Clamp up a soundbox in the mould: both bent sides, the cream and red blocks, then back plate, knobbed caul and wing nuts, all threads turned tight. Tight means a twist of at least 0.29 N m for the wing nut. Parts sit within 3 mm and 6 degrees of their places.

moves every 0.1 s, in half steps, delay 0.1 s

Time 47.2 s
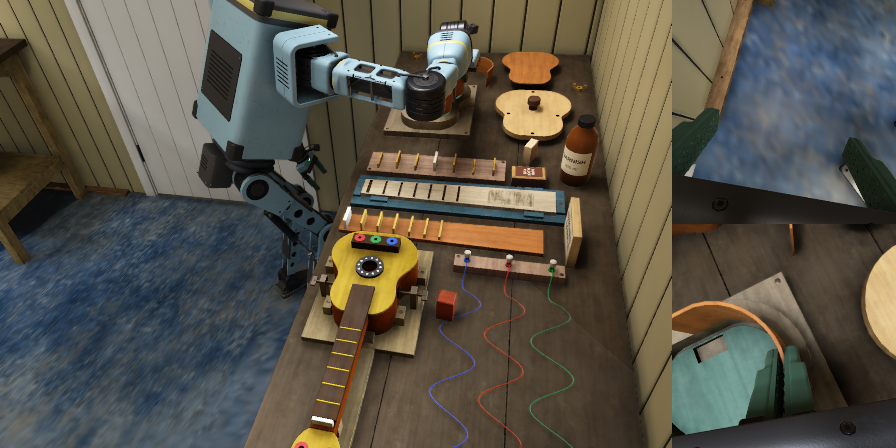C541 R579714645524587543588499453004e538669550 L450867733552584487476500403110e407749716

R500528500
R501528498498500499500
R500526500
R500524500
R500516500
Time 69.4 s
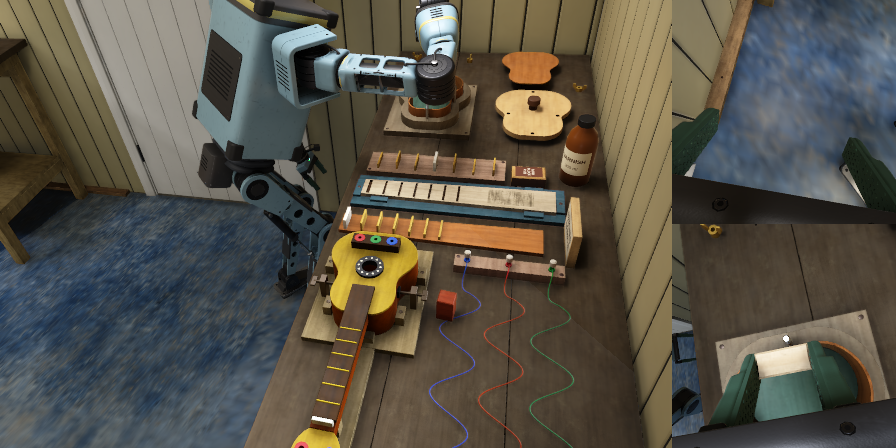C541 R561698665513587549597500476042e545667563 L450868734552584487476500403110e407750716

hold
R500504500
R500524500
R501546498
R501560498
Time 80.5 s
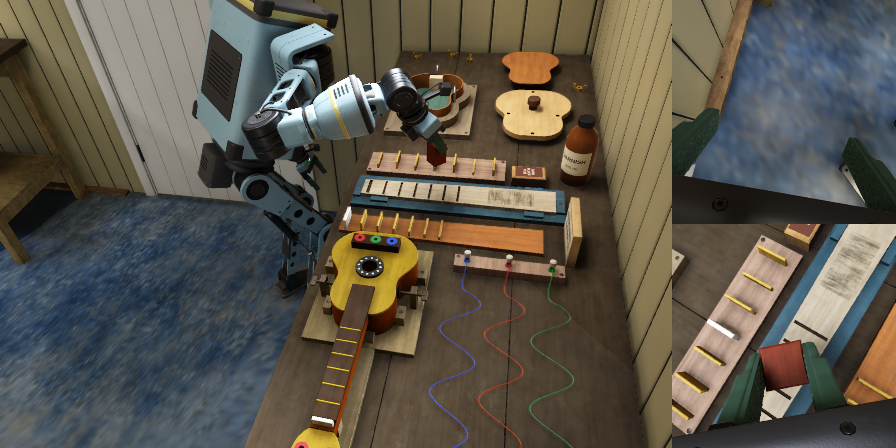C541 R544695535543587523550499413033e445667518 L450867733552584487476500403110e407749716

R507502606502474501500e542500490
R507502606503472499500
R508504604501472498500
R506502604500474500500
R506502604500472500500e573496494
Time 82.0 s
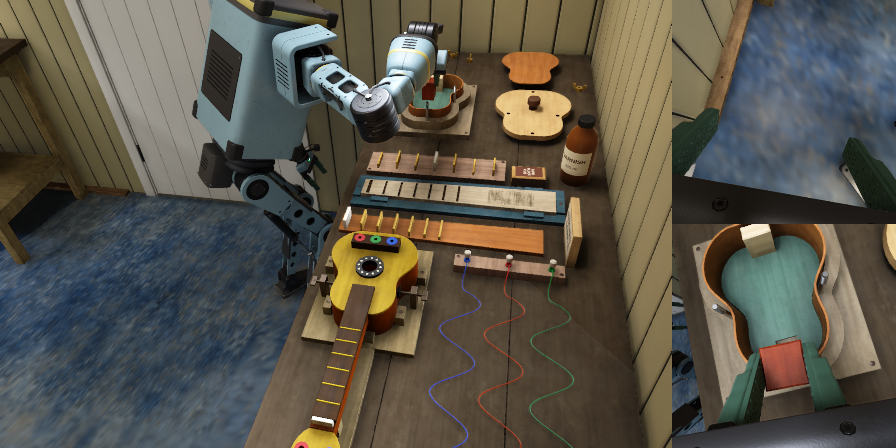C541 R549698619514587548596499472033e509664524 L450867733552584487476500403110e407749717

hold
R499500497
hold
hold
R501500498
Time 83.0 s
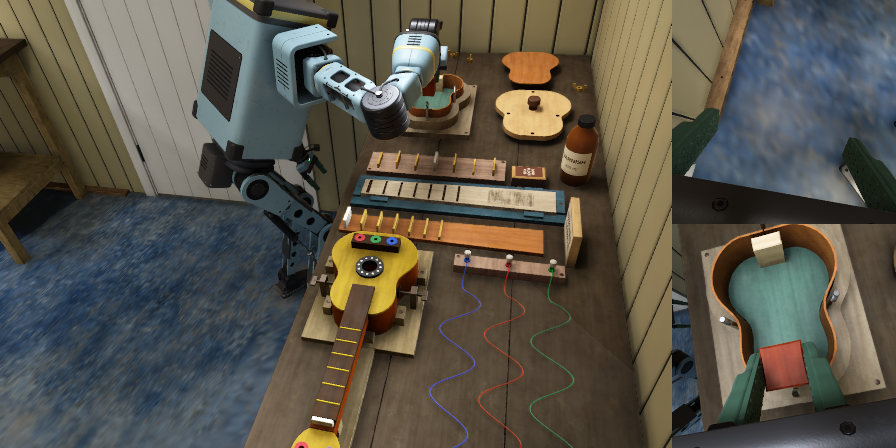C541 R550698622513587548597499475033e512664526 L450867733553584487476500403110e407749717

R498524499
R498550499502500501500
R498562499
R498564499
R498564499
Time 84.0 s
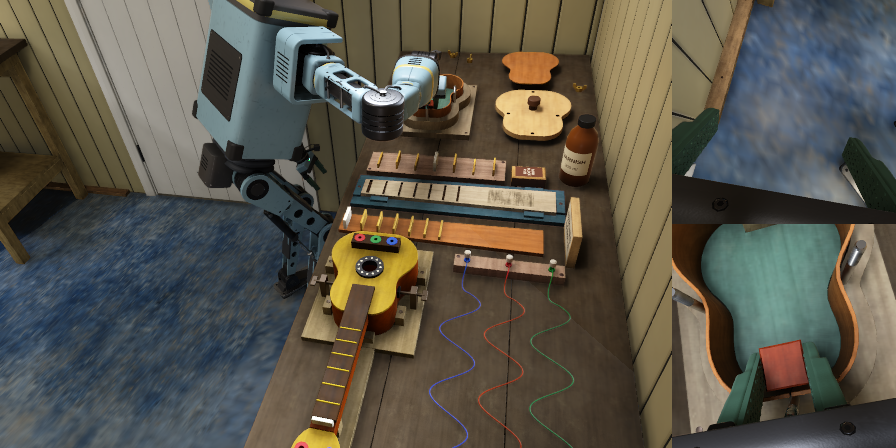C541 R549720622513586549597499475033e510664525 L450867733553584487476500403110e407749717

R500510500
R500504500
hold
hold
R500504500499500502512
hold
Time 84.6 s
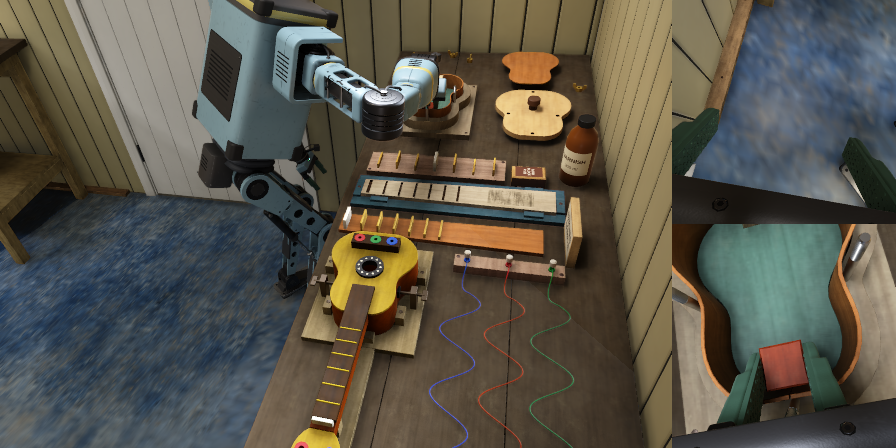C541 R549721622513586549597499475033e511665525 L450867733553584487476500403110e407749717

hold
hold
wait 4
R498498499
hold
hold
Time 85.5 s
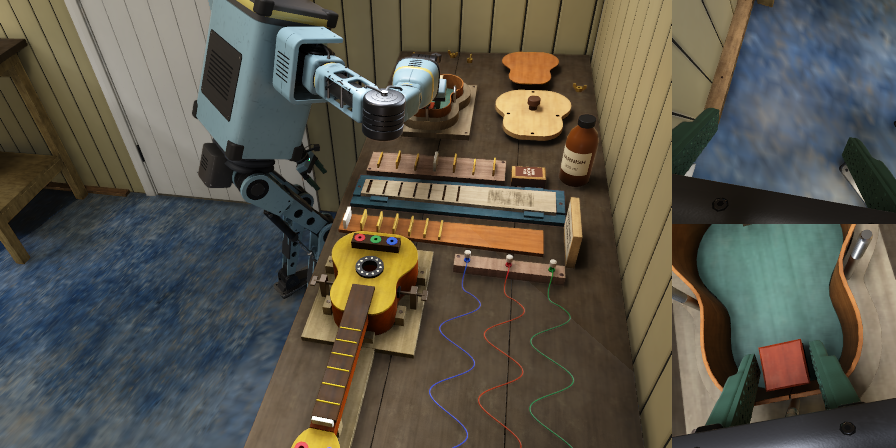C541 R549722622513586549597500475045e511665525 L450867733553584487476500403110e407749717

hold
R500458500
R501418503
R510406511499498497500
R523418526496498494500
R545444547491498485500
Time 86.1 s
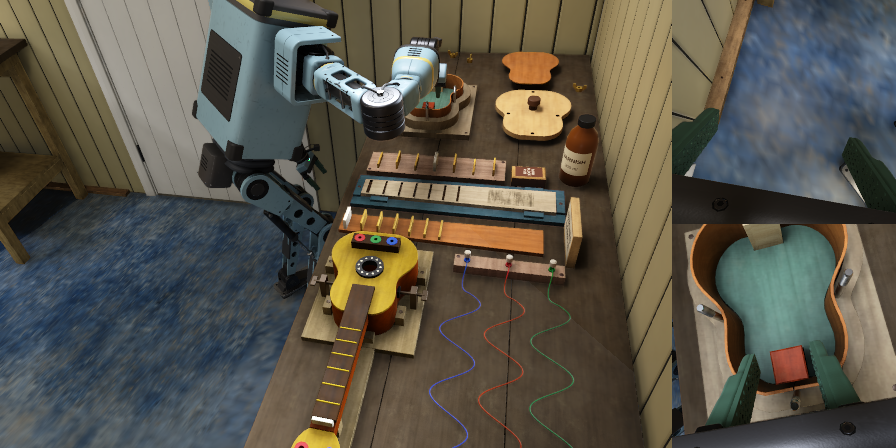C541 R550708623513586548597499475045e511664526 L450867733553584487476500403110e407749717

R564472566485496476500e598510571
R575492578482496472500e599506587
R576498579483498470497
R576502579483498470500
R578504579483496470500
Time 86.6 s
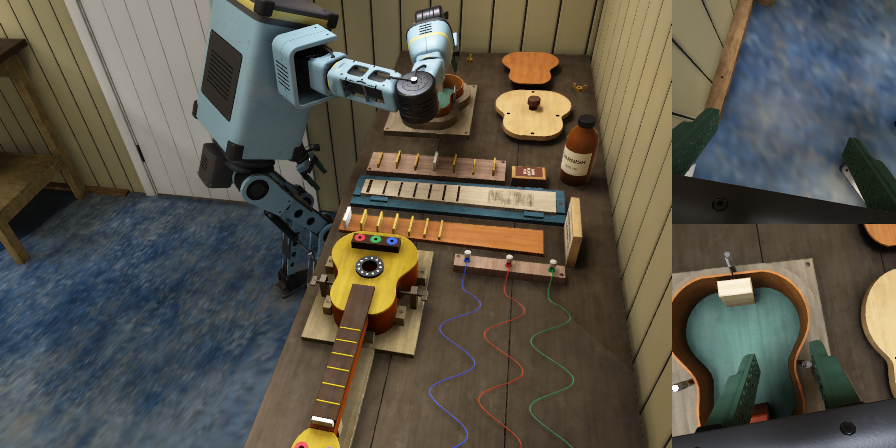C541 R566700640530588538595476480042e534666545 L450868734552584487476500403110e406750716

R577504581484496473500
R577504581484496473500e548498598
R577502581483496470500e539494597
R578502579483496470500e532496600
R576504579485496471500e524498597
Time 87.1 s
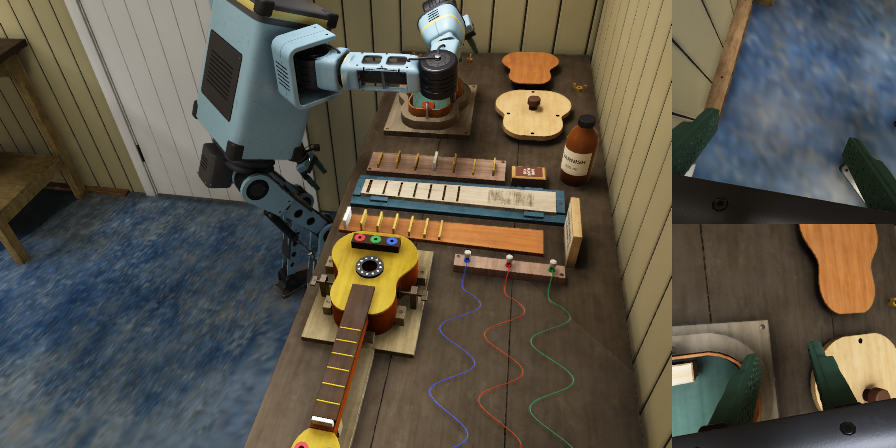C541 R587701662551582526586450489042e549666572 L450867734552584487476500403110e406750716

R577502581485496471500
R577502581483496470500
R577502581483496470497
R577506581483496470500
R574514575484496473496
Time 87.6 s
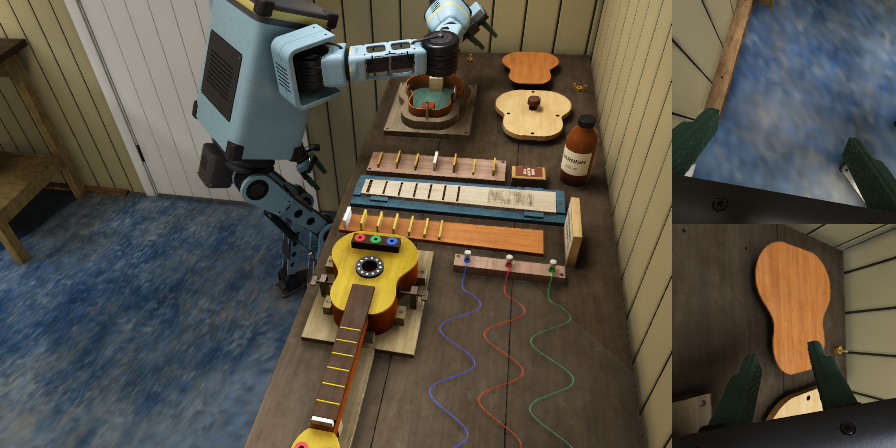C541 R607701684570570516571429501039e553666599 L450867733552584487476500403110e406750716

R557538559488498479500
R539564540491498485494
R520582518
R506586505
R501560498
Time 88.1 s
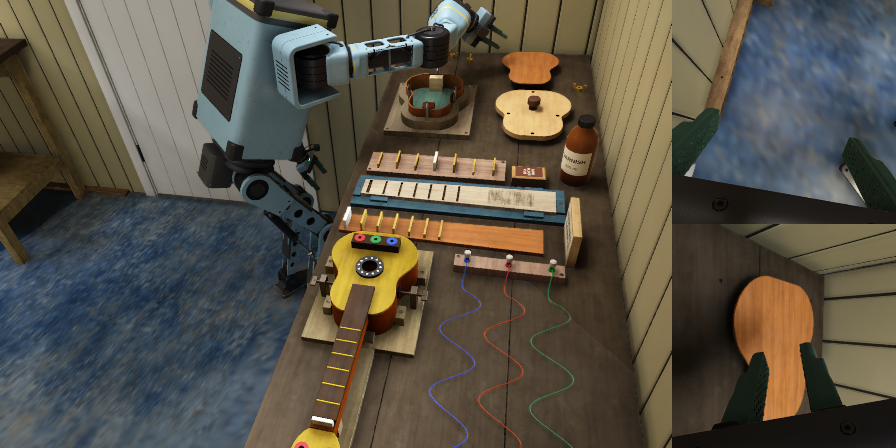C541 R620712698580559511558419510029e550672619 L450868733552584487476500403110e406750716

hold
hold
hold
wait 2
R503514499
R505530498
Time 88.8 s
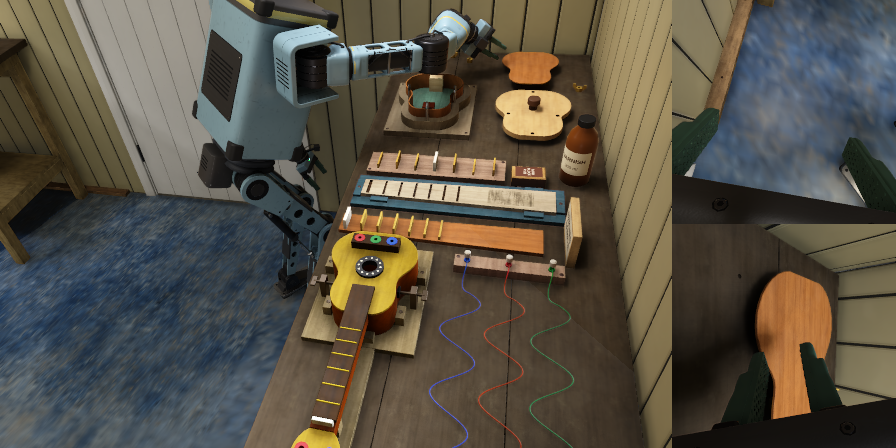C541 R620720698580559511558419510029e550676619 L450867733553584487476500403110e406750716

R507542499
R511542500
R520534505
R529522504
R529510504
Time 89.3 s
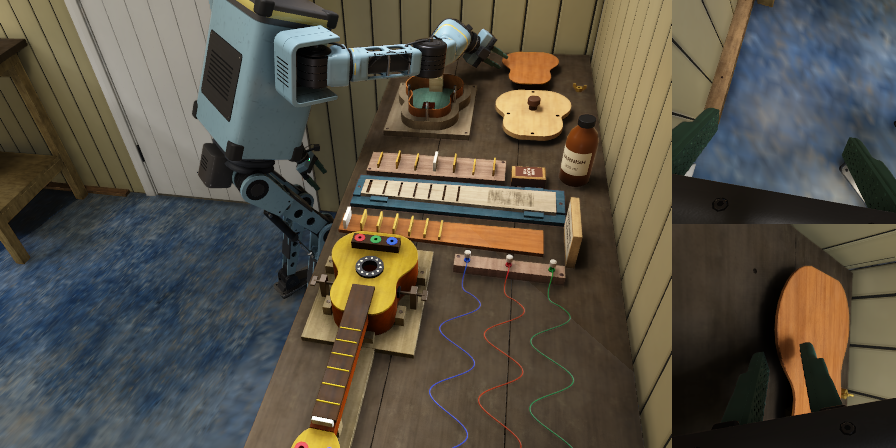C541 R623729698580559511558419510029e548680622 L450867733552584487476500403110e406750716

R521502503501500498500
R511496500501500492500
R504486502504500482500e504488495
R500476500508502473500e506478487
R500468500513502466500e507474490
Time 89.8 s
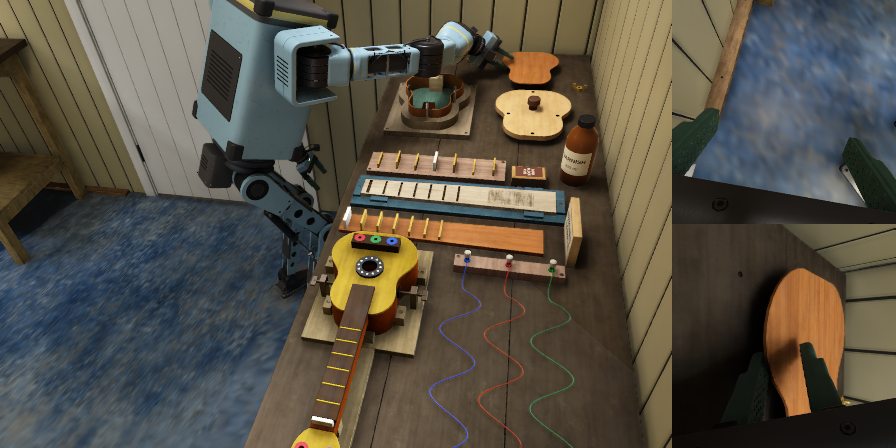C541 R627729698584553512553416509029e547681625 L450867734552584487476500403110e406750716

R501468498513502466500e504476495
R501470498512502468500e501470507
R501478498508502477500e499472513
Re498484510
R500498500501500498500
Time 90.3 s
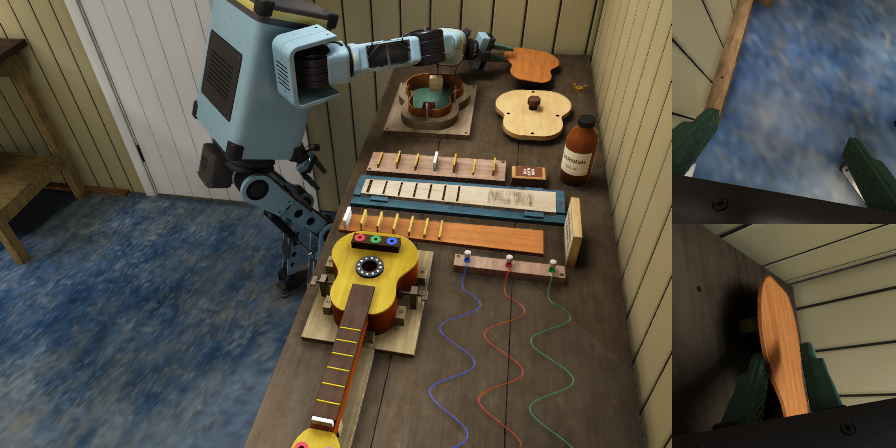C541 R627721698595527515527404499029e548674625 L450867734552584487476500403110e406750716

R501500498500500500471
hold
hold
hold
hold
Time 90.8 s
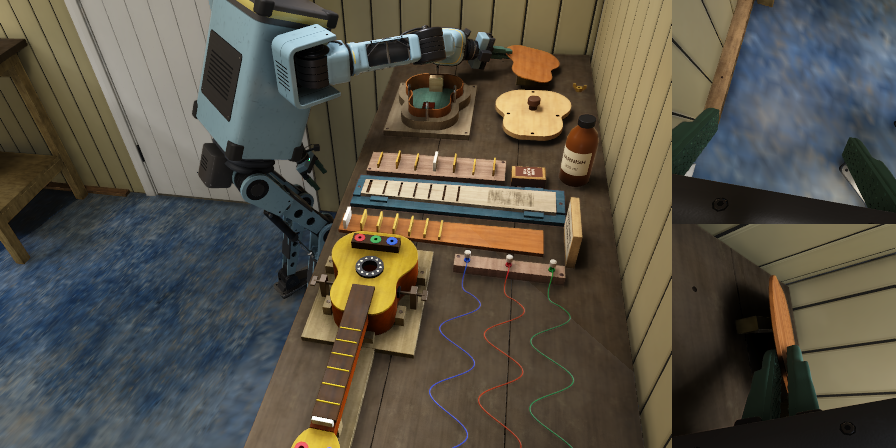C541 R627721698595526515527404499004e548673625 L450867733553584487476500403110e407749716

R499502502500500500500
hold
hold
hold
R500462500
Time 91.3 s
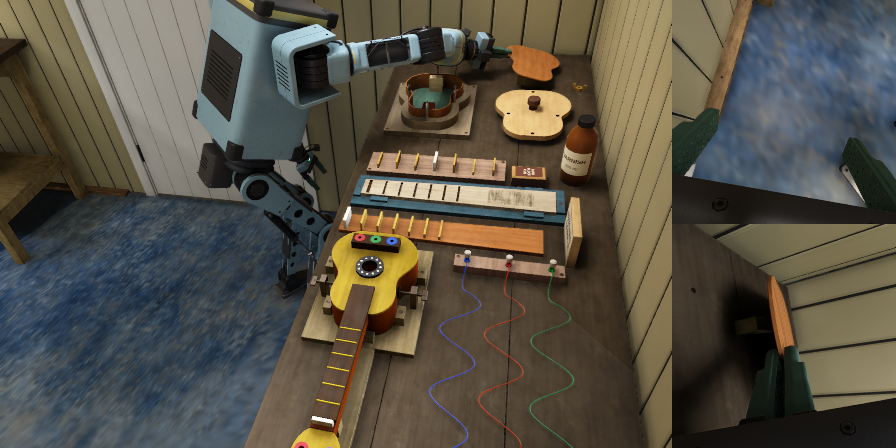C541 R627721698596525515526403499003e548673626 L450867733553584487476500403110e407749716

R498424499
R499404497
R492412499
R474418495
R450430490499500497500
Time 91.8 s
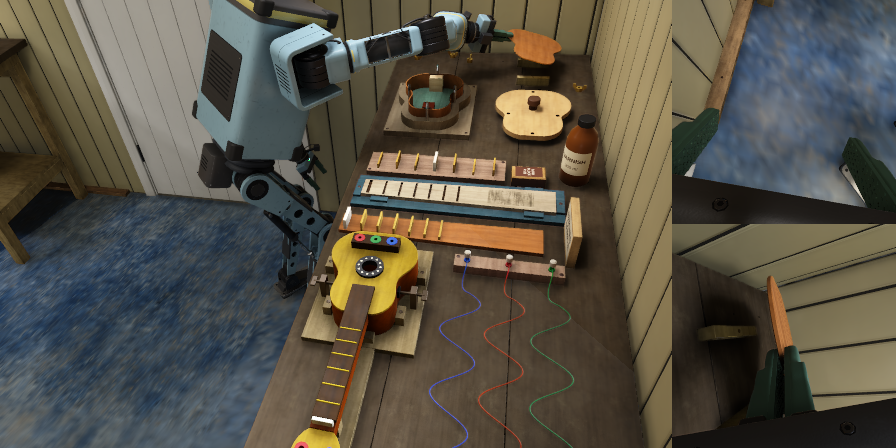C541 R627704698595526515526404499003e549663621 L450867733553584487476500403110e407749716

R426454484498500495500e503456469
R412480482498500495500e501466474
R405496481498500495500
R403498480498500495500
R404502479498500495500
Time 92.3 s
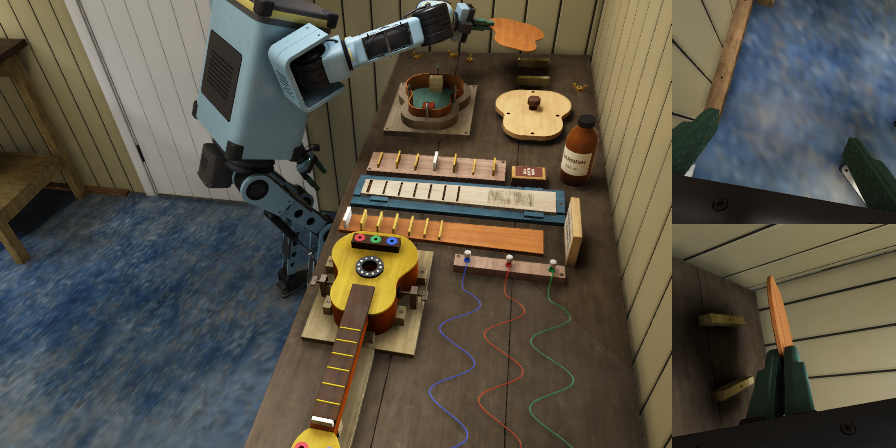C541 R607693694596523515523403500003e550652613 L450867734553584487476500403110e407749716

R410500481498500495500
R444502488
R479502497498500499500
hold
hold
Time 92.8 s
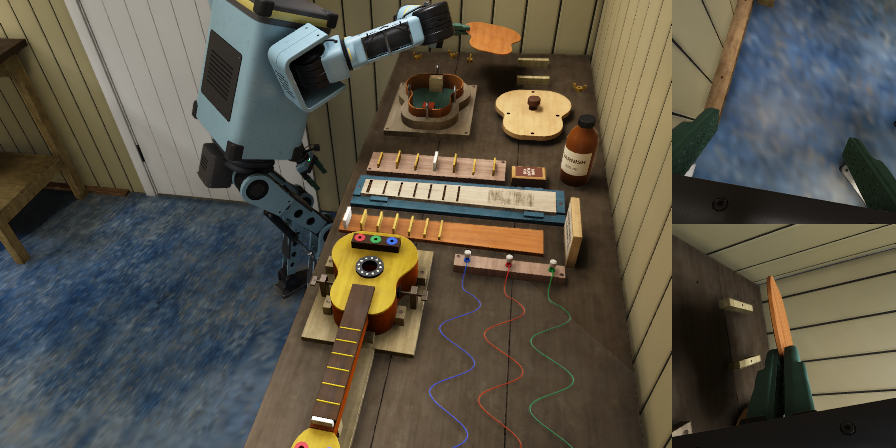C541 R589693690597521515521402502003e550651612 L450867733553584487476500403110e407749716

hold
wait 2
R499502502
hold
R498500499
hold
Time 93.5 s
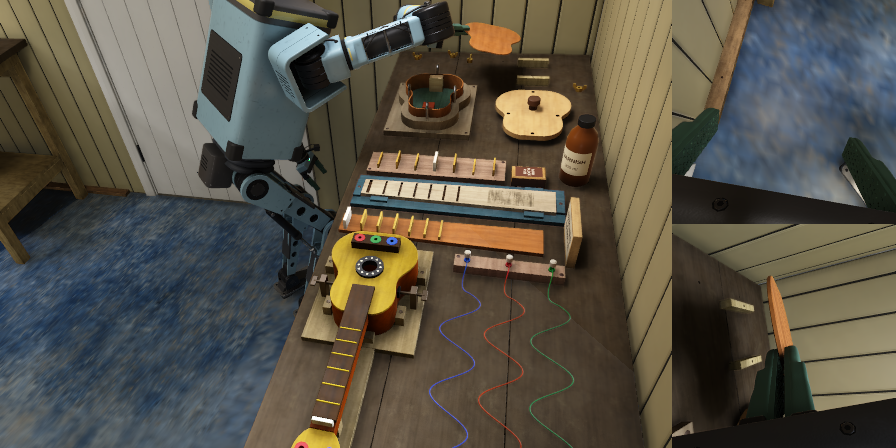C541 R589693691597521515521402502003e550651612 L450867733552584487476500403110e407749716

hold
B496498500
B486493499
R499498497 B472487498
R494496493501500498500 B460481498
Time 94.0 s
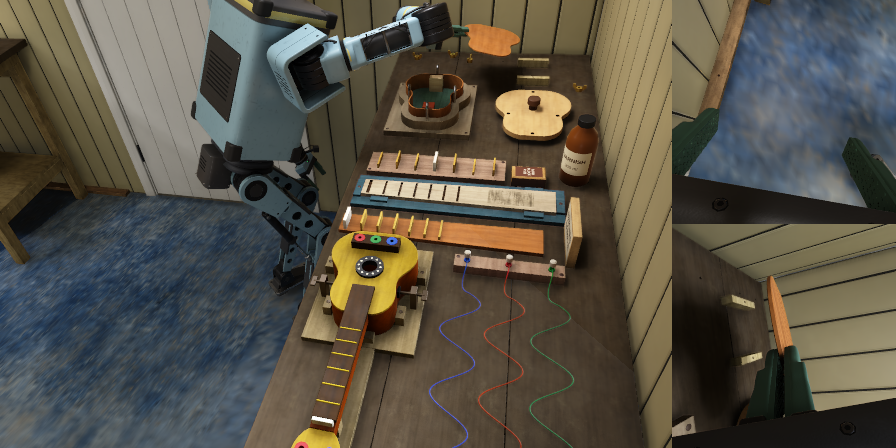C541 R588694688597521515521402502003e549651610 L448868730552584487476500403110e405749714

R494494493 B452478498
B449477497
B454479497
B463482498
B476488499
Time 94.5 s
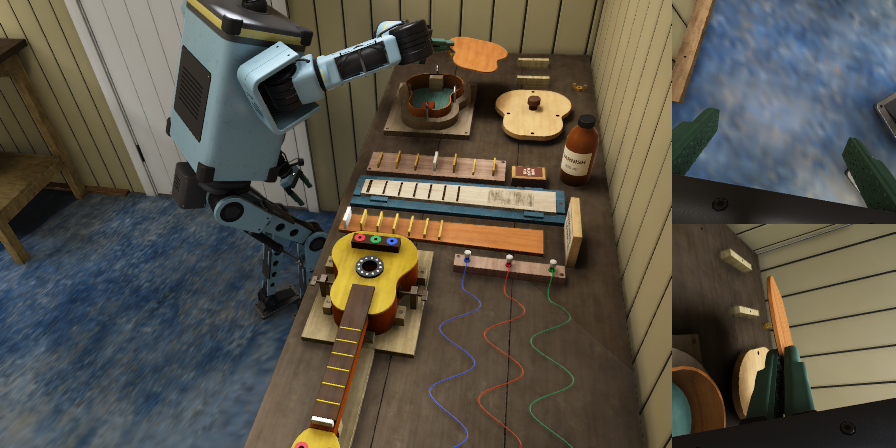C541 R571693662597520514520402501003e533651587 L433867707553584487475501403110e391749692

B490495499
hold
hold
hold
hold
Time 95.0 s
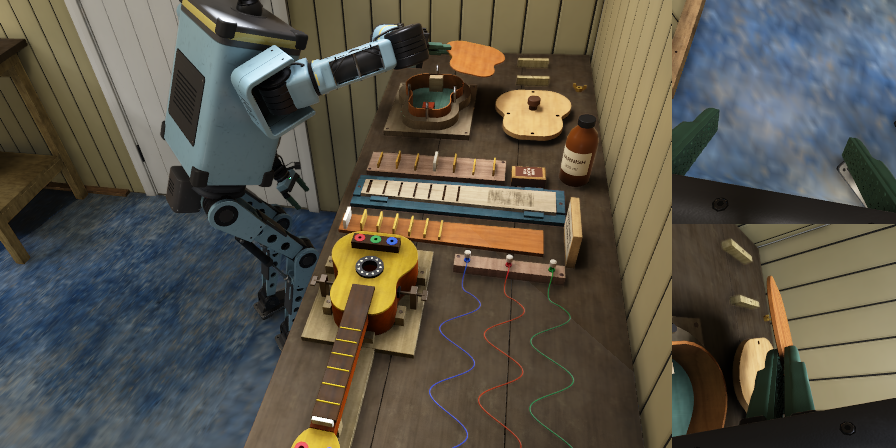C541 R570693659597520514520402502003e529651581 L431868704552584486475500403110e387749687

hold
hold
hold
R459510494499500497500e494482519
R420520488498500495500e486468535
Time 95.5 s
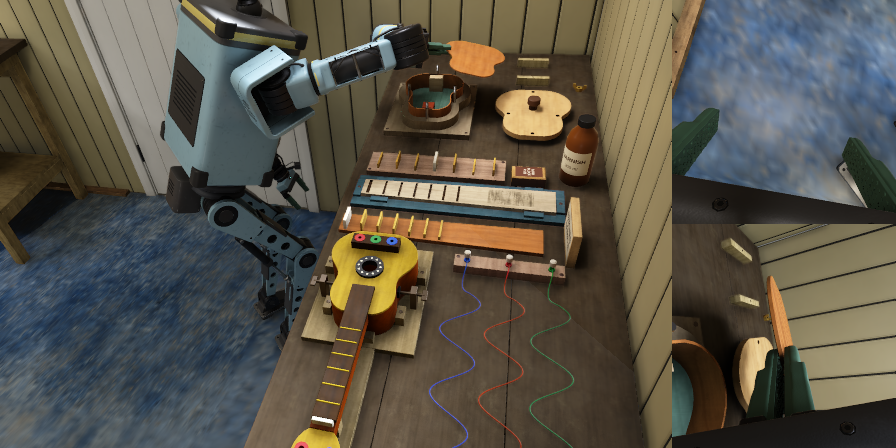C541 R569693659597520514520402501003e529651581 L431867704552584486474500403110e387749687

R401524486498500495500e483470547
R403526487498500495500e478470558
R403528487498500495500e467466573
R410524485498500495500e463466576
R443514490497500497500e472480551
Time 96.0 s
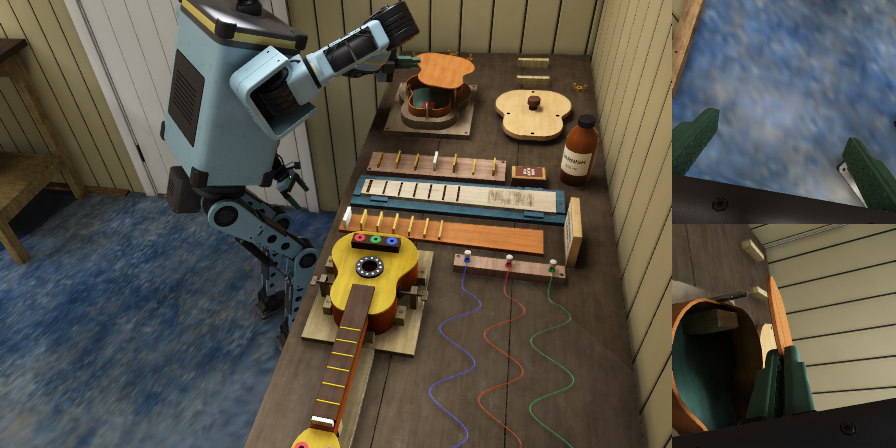C541 R543700655598516515516401503003e524643594 L431867704552584487474500403110e387749687

R479504497
R498502499
hold
hold
R496508498501500498500e496500509
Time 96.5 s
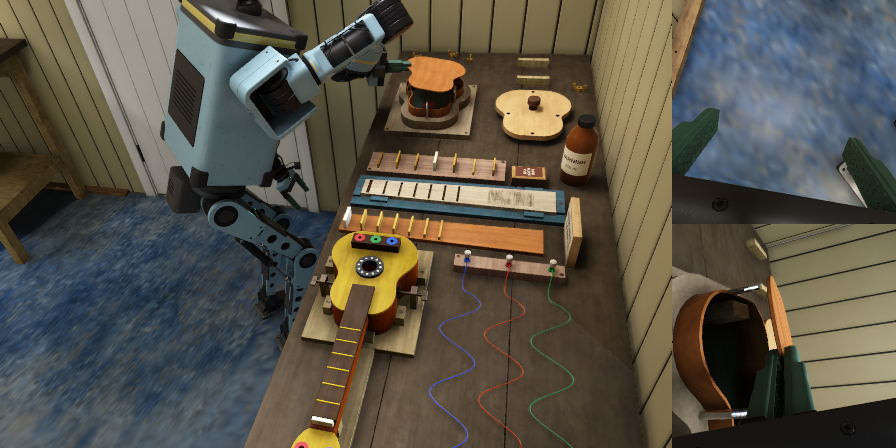C541 R538701654598515514515401504003e520641601 L431867703552584486474500403110e387749687

R495518498e492502518
R496522500499500497500e493504521
R502522501e491506520
R504522502e496508514
R504522500e500514509
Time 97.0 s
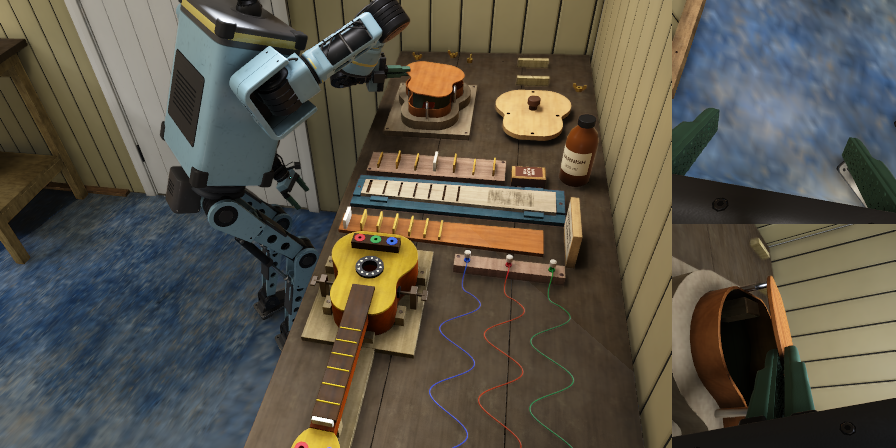C541 R538706654598514515514401504003e519642605 L431867704552584487475500403110e387750686

R502520501e501514507
R502518501
R500514500
R501512498
hold
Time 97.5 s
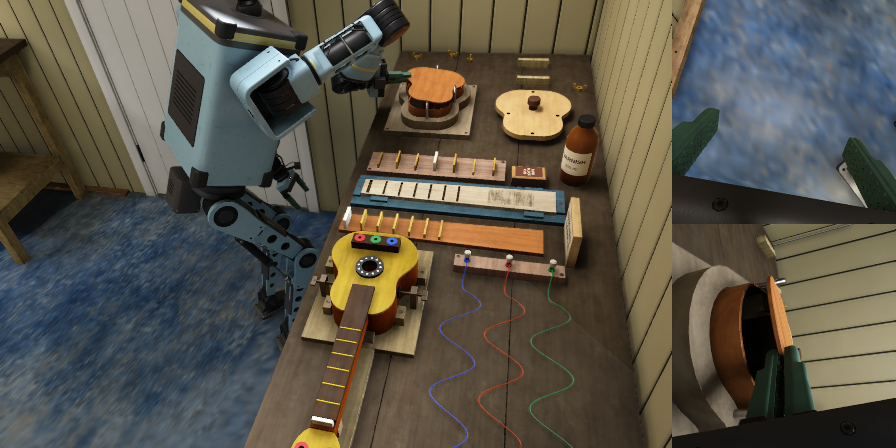C541 R538711654598514514514401504003e519645607 L431867703552584486474500403110e387750686

R500502500
R500500500
hold
R500500500500498500519
hold
R500500500500500500500
hold
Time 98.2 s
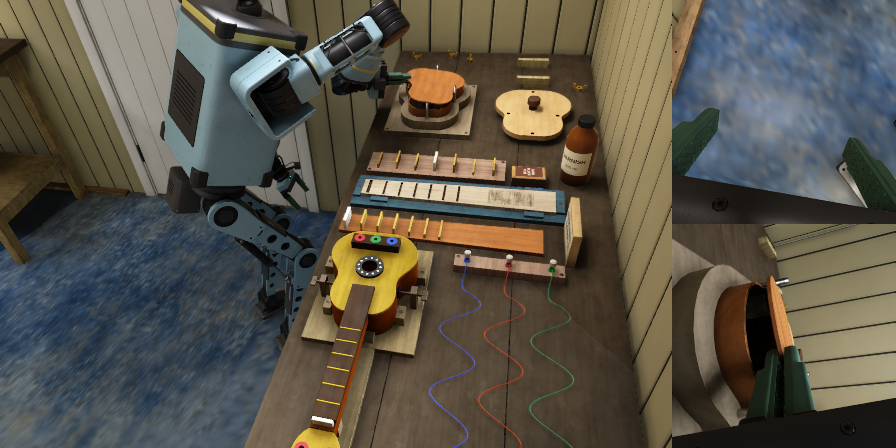C541 R538712654598514515514401504003e519646607 L431867703552584486474500403110e387750686

hold
hold
R500500500501500503500
R502502501498500514500
R503504499496500529500
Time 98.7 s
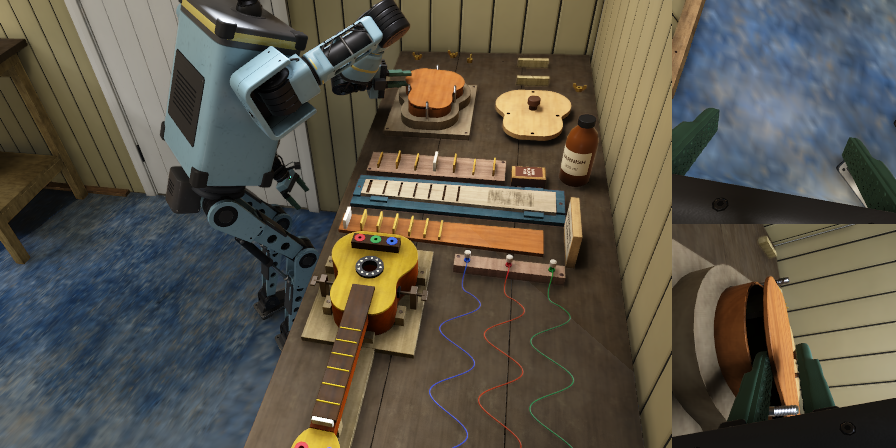C541 R538712654598515515514401503022e519646607 L431867703552584486474500403110e387750686

R503504499495500535500
R500502500494500537500
R500502500494500537500
R500502500494500537500
R497502501496500533500
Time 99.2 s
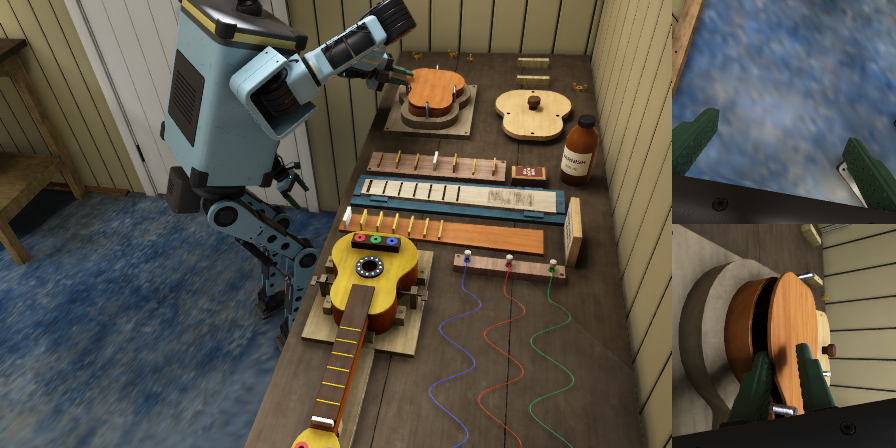C541 R539712654589544513543410508022e522640595 L431867703552584486474500403110e387750686

R496502500498500530500e506488468
R492502499498500519500
R490504498
R492510499
R494508499
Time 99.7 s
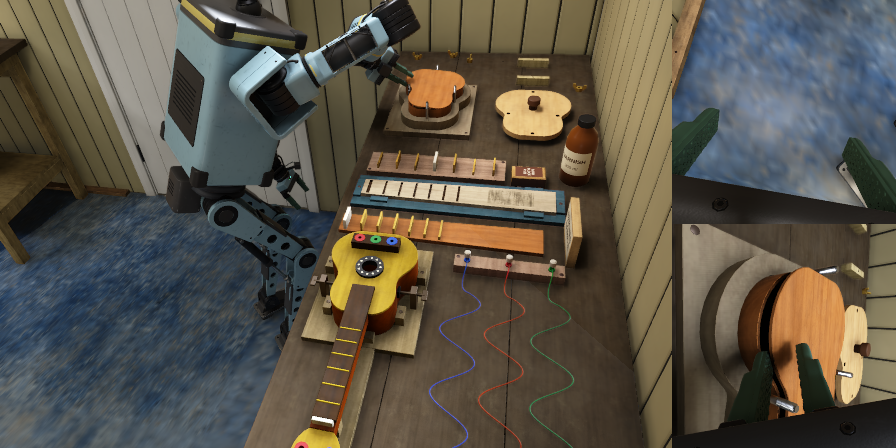C541 R537713654578562511561422511022e524638589 L431867703552584486474500403110e388749687

R492508499
R489506500
R486500498
R484490497
R481468498
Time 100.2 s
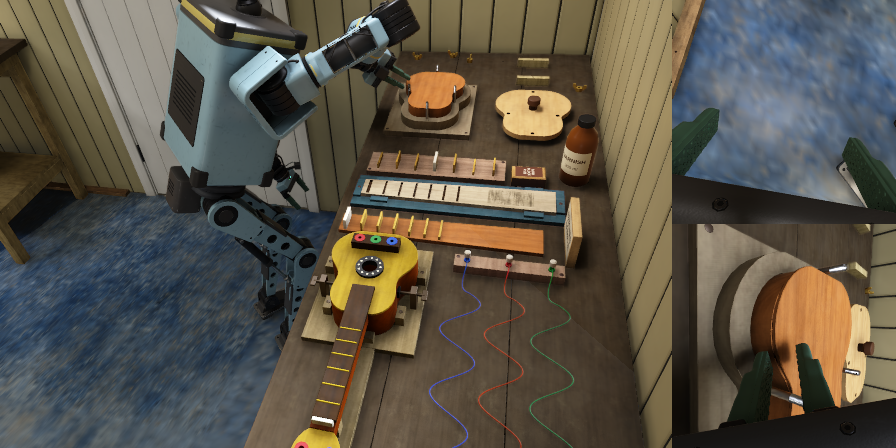C541 R534715653578562512561421511022e524639590 L431867703552584486474500403110e388749687

R481448498
R484430497e484452482
R488424497e481448478
R492448499
hold
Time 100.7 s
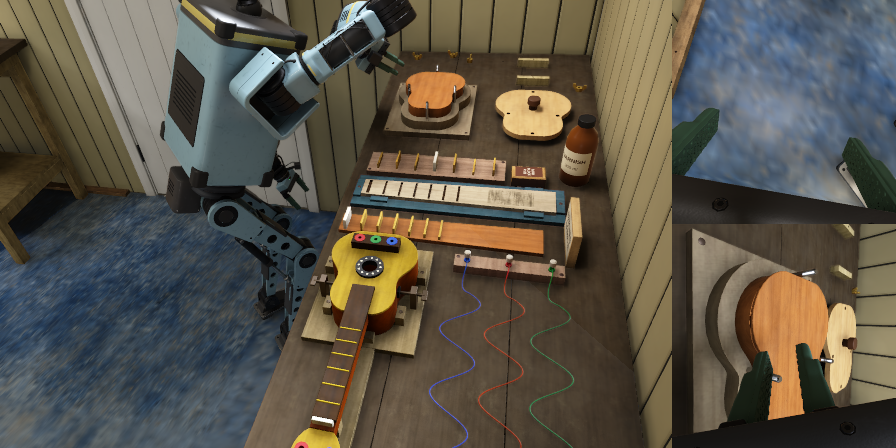C541 R530700653578562512561421510022e521629587 L431867703552584486474500403110e387749687

hold
hold
hold
hold
R525500474509510504500
R549500450516520507500
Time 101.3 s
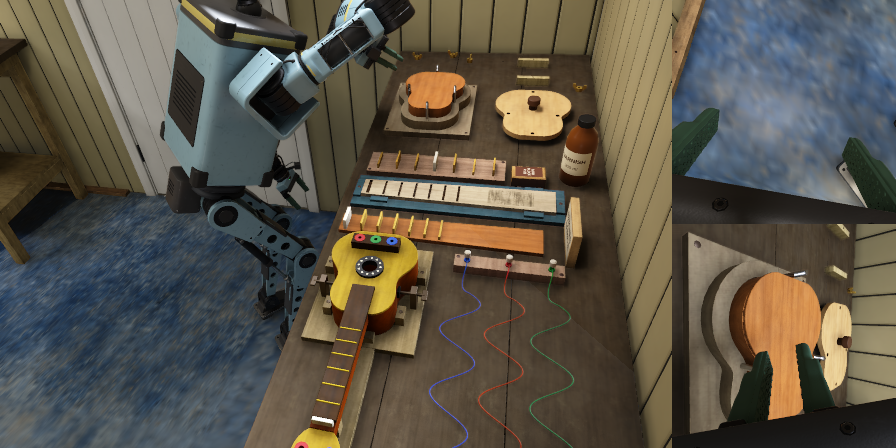C541 R530698653578562511561421510022e520628586 L431867703552584486474500403110e387749687

R562502436520526509500
R559502437520526509500
R559502439520526509500e509516418
R558502441520524509500e503514420
R559500439520526509500
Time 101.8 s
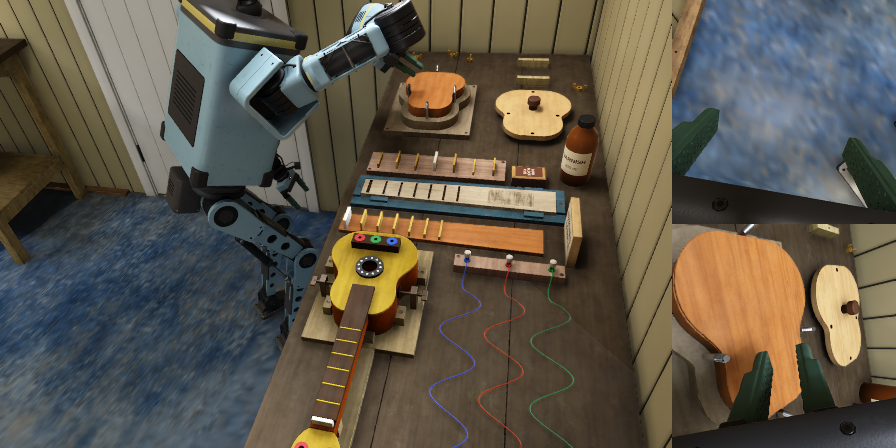C541 R545699637574567506566427483022e525633565 L431867704552584487474500403110e387750687

R559500439520526509500
R559504439520526509500
R559502439520526509500
R558500441520524509500e488520435
R558500441520524509500e485518441
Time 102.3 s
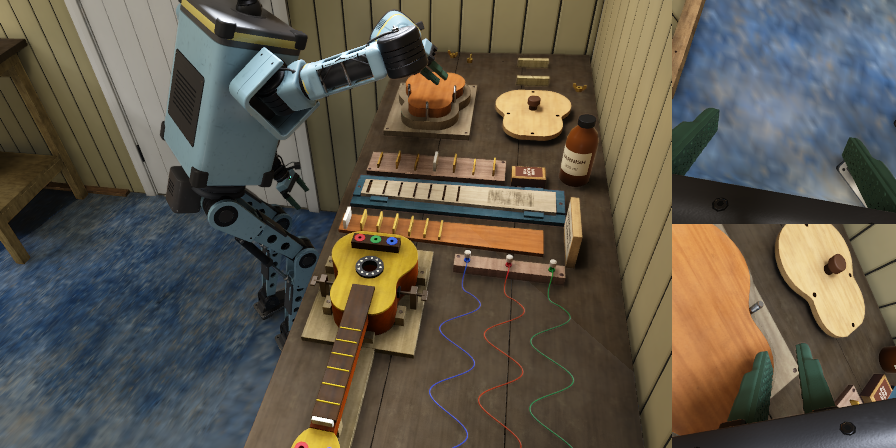C541 R561699621569572502565439455022e524639545 L431867703552584486474500403110e387749687

R560500441521526507500e485520445
R556502444518524508500e488522455
R534502465513514506500e491514472
R512500488
hold
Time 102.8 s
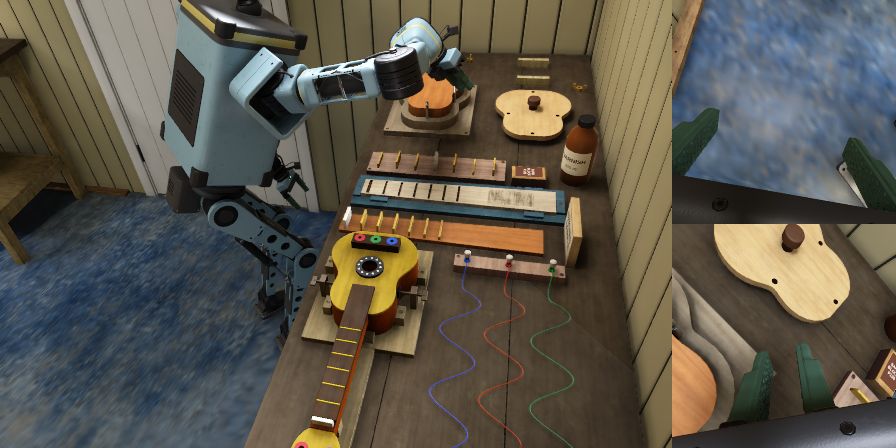C541 R575699606564577501558453433022e521644532 L431867704552584487474500403110e387749687

hold
hold
hold
R499500502
hold
hold
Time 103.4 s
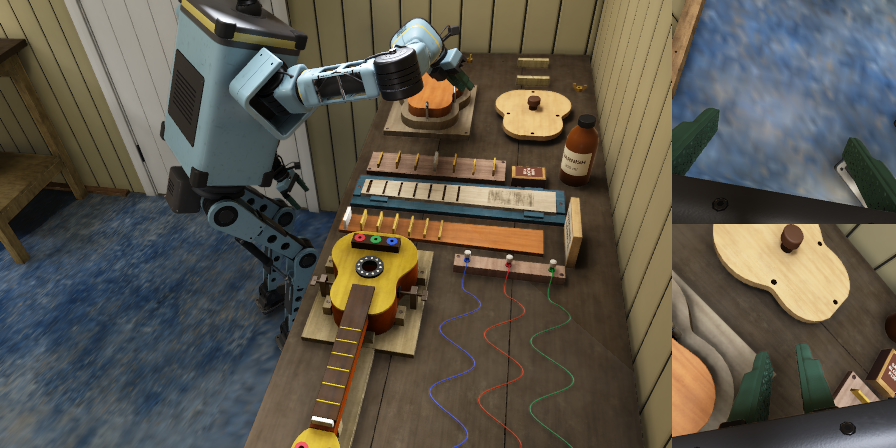C541 R575699607564577501557453433022e521644532 L431867703552584486474500403110e387749687

hold
B504502503
B514508510
R503500503 B528517520
B539524529
B544527533
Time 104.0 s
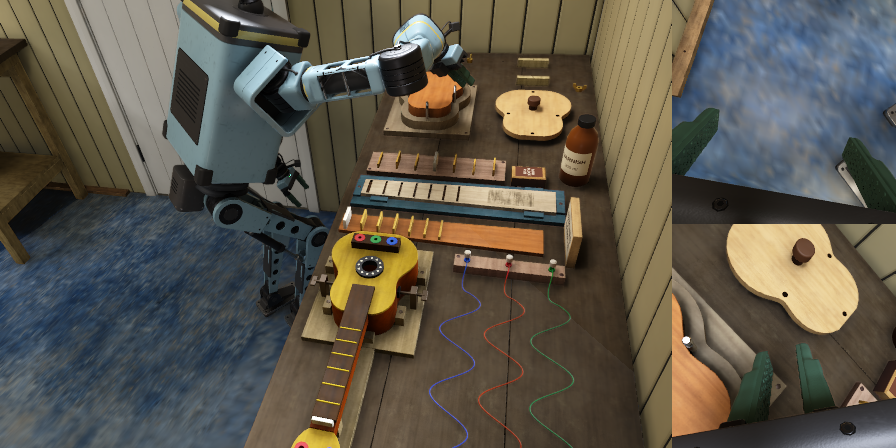C541 R578699616564577503559453434022e526644541 L431867709553584488477501403110e388749692

B541525531
R497500497500502500500 B533520525
B521512516
hold
hold
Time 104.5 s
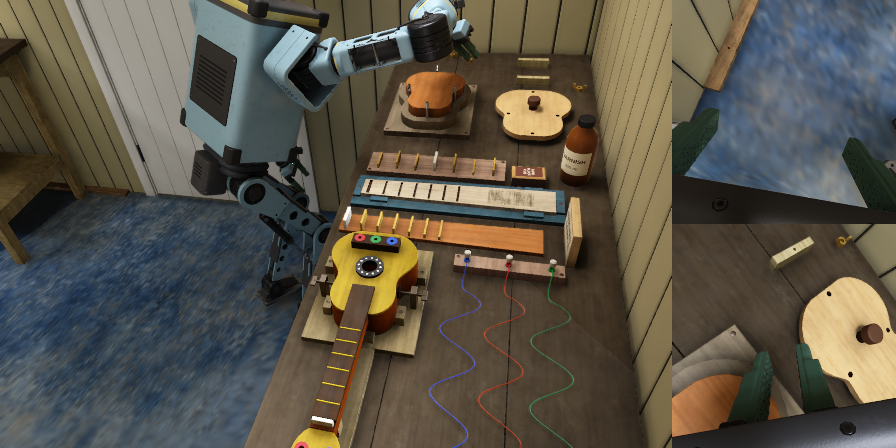C541 R588699656563577508565453441022e544644574 L432868732554584493487500401110e391749710

hold
hold
R502500505
hold
hold
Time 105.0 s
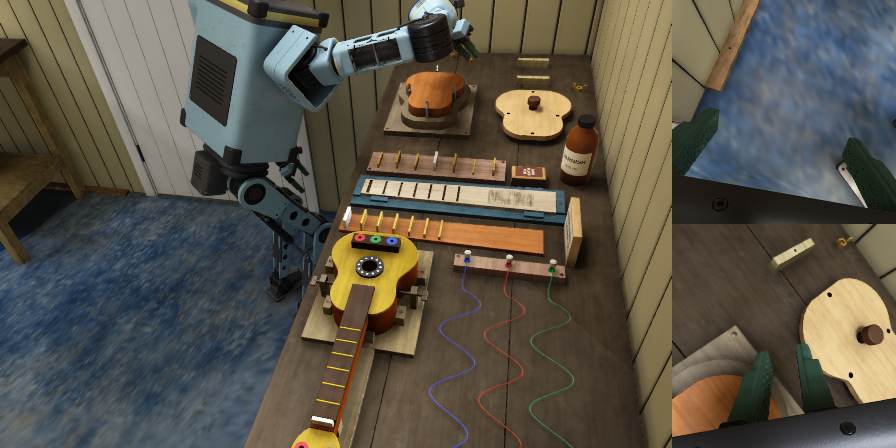C541 R588699655563577508565453440022e543644574 L432868732554584493487500401110e391749710

hold
hold
R530502478508510506506
R558504454516522509512
R571504440519526511500
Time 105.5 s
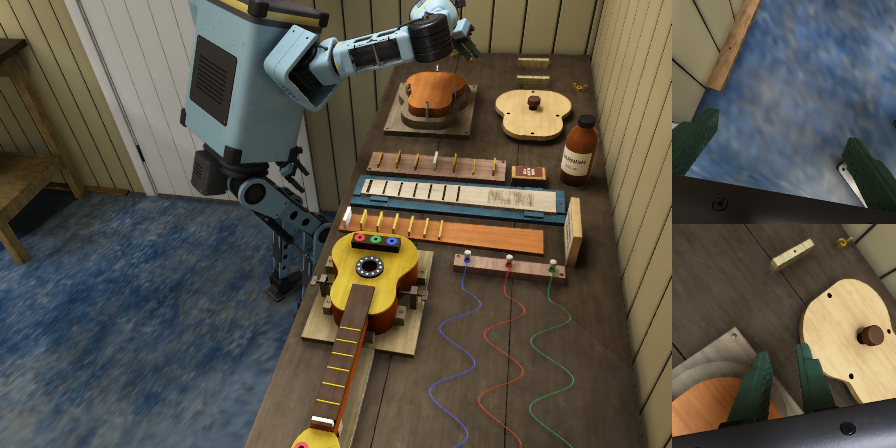C541 R590699653562578508564455438028e543645573 L432868732554584493487500401110e391749710

R570504442521526512506
R569504445520526514500e493512477
R569502445518526513506e494506484
R569502445519526511500
R569506444519526511506
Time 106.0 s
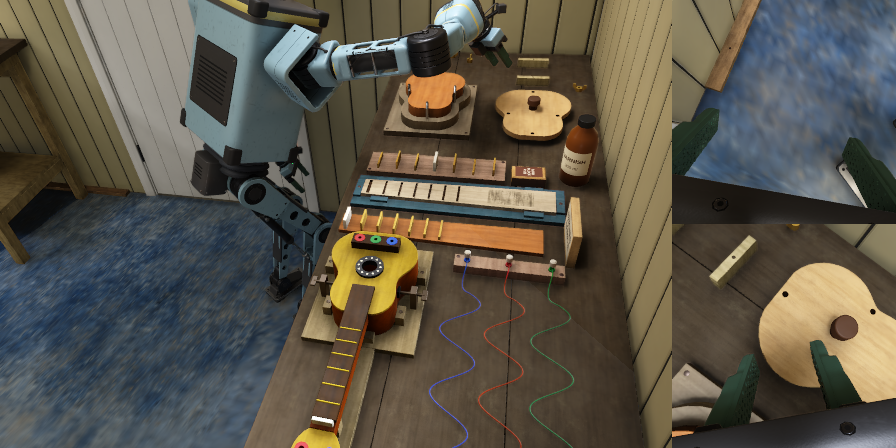C541 R609700638555583508550475417046e541649565 L432867732554584493487500401110e391749710

R568506447519526511500
R564508450519524511503
R555520457516522509500
R544536465512518508497
R527558479
